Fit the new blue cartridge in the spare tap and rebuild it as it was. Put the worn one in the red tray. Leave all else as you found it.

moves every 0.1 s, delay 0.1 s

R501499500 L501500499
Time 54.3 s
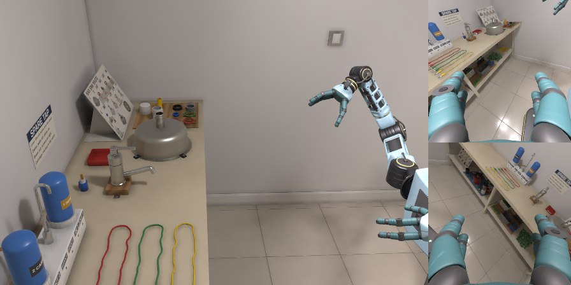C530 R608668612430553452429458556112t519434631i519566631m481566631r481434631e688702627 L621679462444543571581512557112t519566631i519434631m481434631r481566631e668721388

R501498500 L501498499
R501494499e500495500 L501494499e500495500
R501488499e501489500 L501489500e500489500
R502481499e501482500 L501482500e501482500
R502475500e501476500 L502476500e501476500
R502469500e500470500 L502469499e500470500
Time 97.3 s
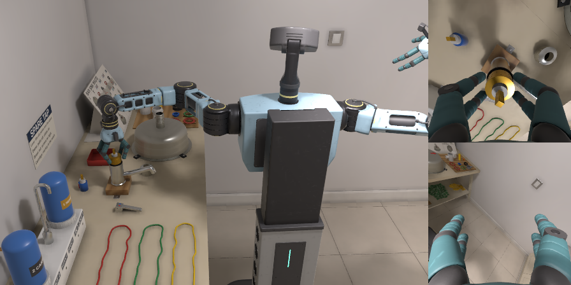C530 R681613622466553577569458559112t519434631i519566631m481566631r481434631e681647541 L400708593500600499586501550044t518530631i519470631m481470631r481530631e470655623

L500500499500577499500
L500500499500577499500
L500500499500577499500e500499500
L500500499500577500500
L500500499500576500500
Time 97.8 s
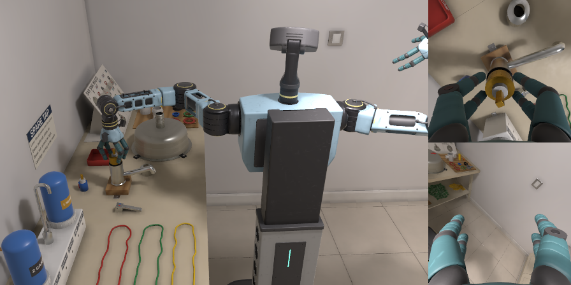C530 R681613622466553577569458559112t519434631i519566631m481566631r481434631e681647541 L400708593500600500587500451044t518530631i519470631m481470631r481530631e469655623

L500500499500576500500
L500500499500577500500
L500500499500573500500
L500500499500554500500
hold
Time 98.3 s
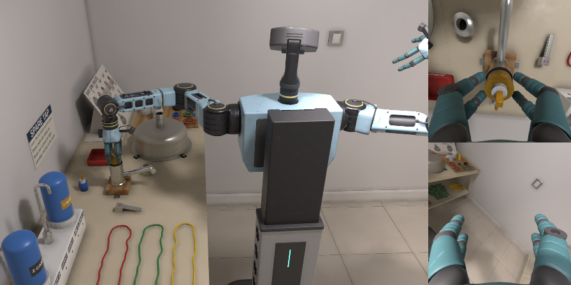C530 R681613622466553577569458559112t519434631i519566631m481566631r481434631e681647541 L400708593500600500513500401044t518530631i519470631m481470631r481530631e470656623

L500500499500513500500
hold
hold
hold
L500500500500497500500t500494500i500506500m500506500r500494500
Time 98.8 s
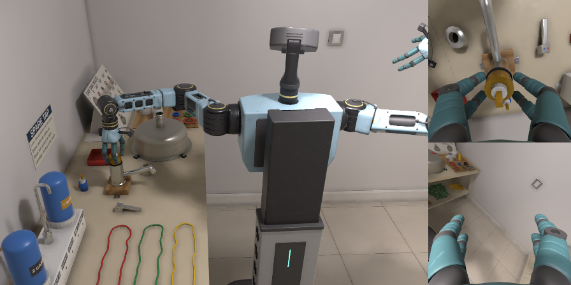C530 R681613622466553577569458559112t519434631i519566631m481566631r481434631e681647541 L400708593500600500486500401044t518530631i519470631m481470631r481530631e470657623

L500500500500493500500t500488500i500512500m500512500r500488500e499495500
L500499500500484500500t500492500i500509500m500509500r500491500
L500499499500473500500t500495498i500508498m500509498r500492498
L500500499500456500500t500488495i500518494m500517494r500483494
L499500499500442500500t500485494i500522491m500521491r500479491
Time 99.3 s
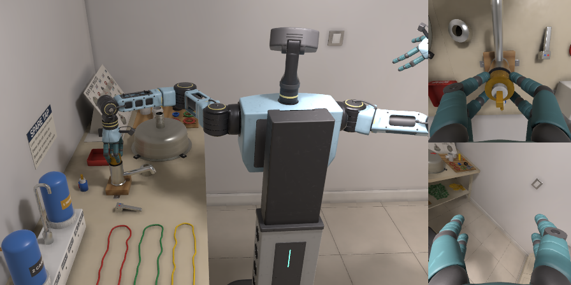C530 R681613622466553577569458559112t519434631i519566631m481566631r481434631e681647541 L400708593500600500505500400030t518523631i519477631m481477631r481523631e470656623

L500499499500432500500i500522491m500521491r500478491
L500499499500427500500t500484494i500525490m500523490r500476490
L500499499501425500500t500482493i500527488m500526489r500473488
L500498499501425500500i500529487m500527488r500472487e500496500
L500498499501424500500t499482493
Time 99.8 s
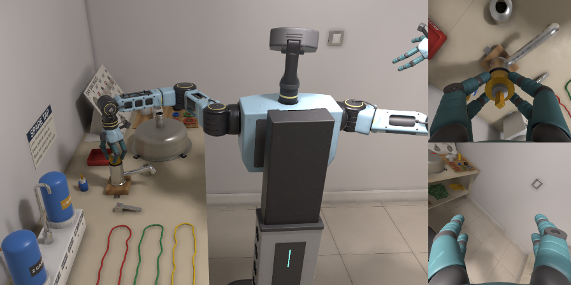C530 R681613622466553577569458559112t519434631i519566631m481566631r481434631e681647542 L400708593500600500582500443027t519521630i519478630m481479630r481521630e470656623

L500498499500424500500
L500498499500424500500
L500498499500425500500
L500498499500425500500
L500498499500425500500e499494500
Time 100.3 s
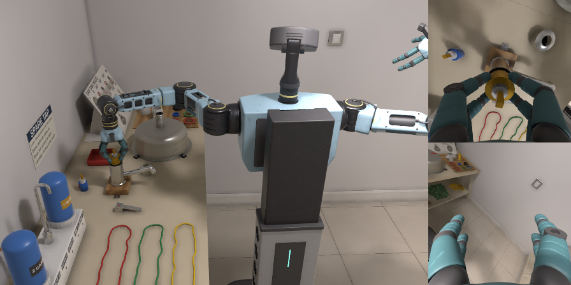C530 R681613622466553577569458559112t519434631i519566631m481566631r481434631e681647541 L400708593500600500591500540026t519521630i519479630m481479630r481521630e469655623

L500498499500424501500
L500498499500424501500
L500498499500424501500
L499498499500424500500
L499498499500424500500
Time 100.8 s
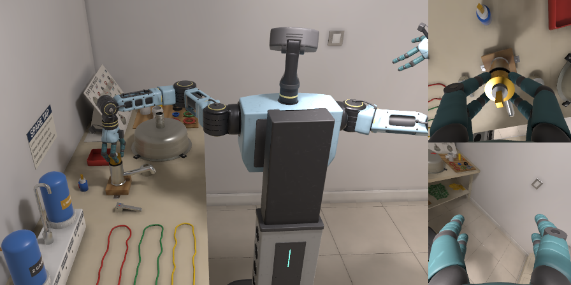C530 R681613622466553577569458559112t519434631i519566631m481566631r481434631e681647541 L400708593500600500513500599026t519521630i519479630m481479630r481521630e470654623

L499498499500425500500
L499498499500425501500e500498500
L499498499500425501500
L499498499500424501500
L499498499500424500500
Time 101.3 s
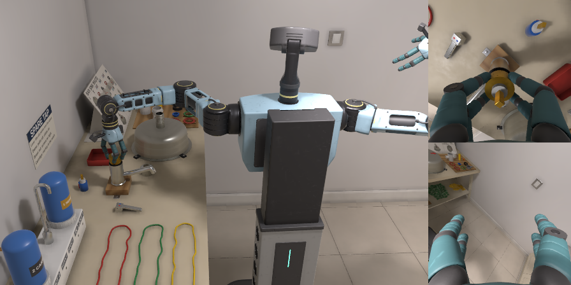C530 R681613622466553577569458559112t519434631i519566631m481566631r481434631e681647541 L400708593500600500422500563026t519521630i519478630m481479630r481521630e470654623

L499498499500424500500
L499498499500428500500e499495500
L499498499500447500500
hold
hold
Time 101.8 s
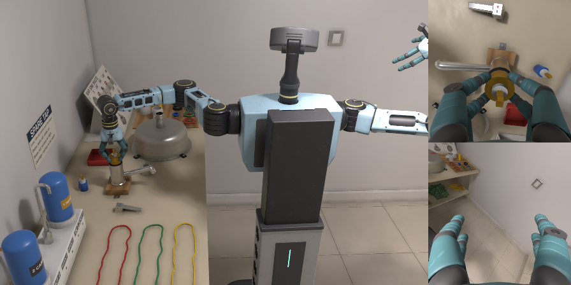C530 R681613622466553577569458559112t519434631i519566631m481566631r481434631e681647541 L400708593500600500403500477026t519521630i519478630m481479630r481521630e469653623

L500499499500496501500
hold
hold
Lt499485495i501525489m501523491r501476490
Lt499491497i501516494m501514495r501485494
L499498499500503500500t500497500i500506499m500505499r500495499
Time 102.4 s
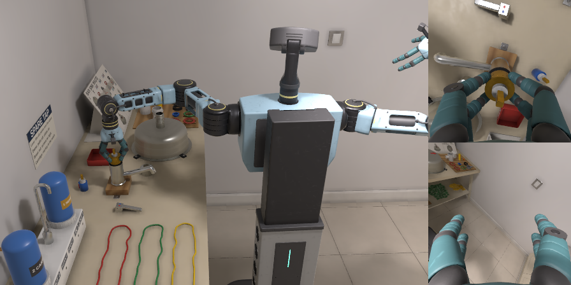C530 R681613622466553577569458559112t519434631i519566631m481566631r481434631e681647541 L400708593500600500404500471027t519521630i519478630m481479630r481521630e470653624

L499499499500506500500t500501500i500499500m500499500r500501500
L499499499500511500500t500503500i500497500m500497500r500503500
L500499499500519500500t500505500i500496500m500496500r500504500
L500499499500536500500t499507500i500495500m500493500r500506500
L500500499500554500500t499506500i500495500m500493500
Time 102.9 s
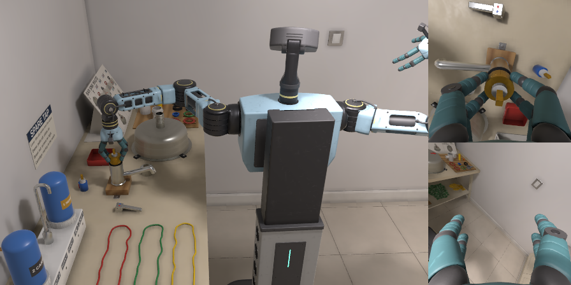C530 R681613622466553577569458559112t519434631i519566631m481566631r481434631e681647541 L400708593500600500401500484036t519525630i519474631m481475631r481525630e470653623

L500500499500567500500i500497500m500495500
L500500498500573500500m500498500
L500500498500575500500t500500501r500501501
L500500498500576500500e500499500
L500500499500577500500
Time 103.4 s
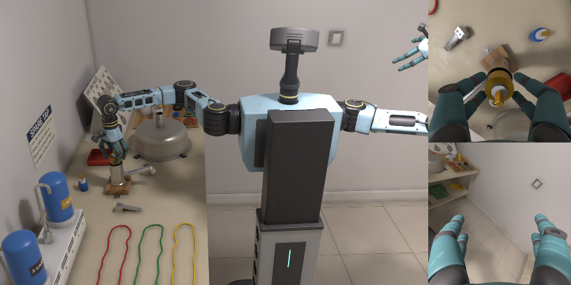C530 R681613622466553577569458559112t519434631i519566631m481566631r481434631e681647541 L400708593500600500426500567044t518530631i519470631m481470631r481530631e470654623

L500500499500577500500
L500500499500577500500
L500500499500577500500
L500499499500577500500e500500500
L500499499500577500500
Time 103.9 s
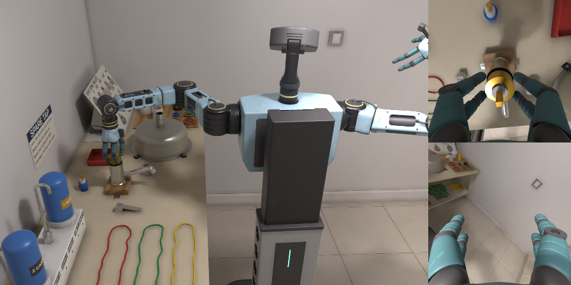C530 R681613622466553577569458559112t519434631i519566631m481566631r481434631e681647541 L400708593500600500521500598044t518530631i519470631m481470631r481530631e470654623

L500499499500577500500
L500500499500577500500
L500500499500577500500e499498500
L500500499500577500500
L500500499500577500500
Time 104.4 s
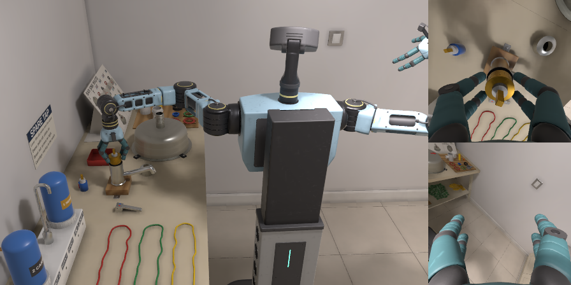C530 R681614622466553577569458559112t519434631i519566631m481566631r481434631e681647541 L400708593500600500595500531043t518530631i519470631m481470631r481530631e470654623

L500500499500577500500
L500500499499577500500
L499500499499576500500
L499500499500576500500
L499500500500577499500e498499499
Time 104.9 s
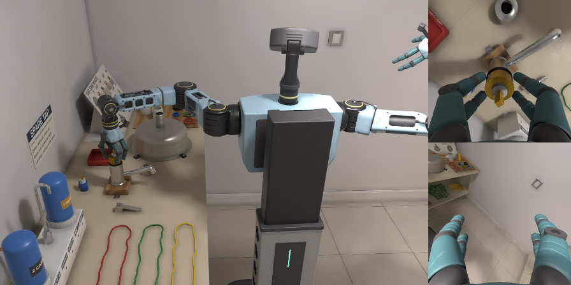C530 R681613622466553577569458559112t519434631i519566631m481566631r481434631e681647542 L400708593499600500575500434043t518530631i519470631m481470631r481530631e470655623

L500500499500577499500
L500500499500573500500
L500500499500554500500
hold
hold
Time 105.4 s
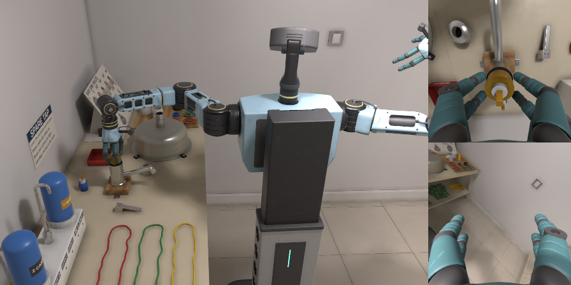C530 R681613622466553577569458559112t519434631i519566631m481566631r481434631e681647542 L399708593500600500492500400043t518530631i519470631m481470631r481530631e469655623

hold
L500500499500501500500
hold
hold
L500500499500497500500t500494500i500506501m500505501r500494500
L500499499500493500500t500488500i500512501m500511501r500488500
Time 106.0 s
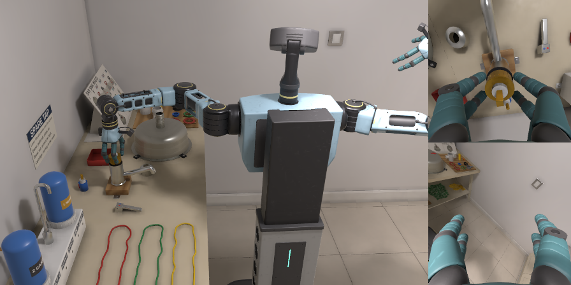C530 R681613622466553577569458559112t519434631i519566631m481566631r481434631e681647542 L400708593500600500485500401043t518530631i519470631m481470631r481530631e469655623

L500499499500484500500i500511500m500511500
L500499499500473500500t500495498i500508498m500507498r500492498
L500500499500456500500t500490495i500518492m500515494r500483493
L500500499500442500500t500486494i500523490m500520492r500478491
L500499499500432500500t500486495i500523490m500521492r500478491
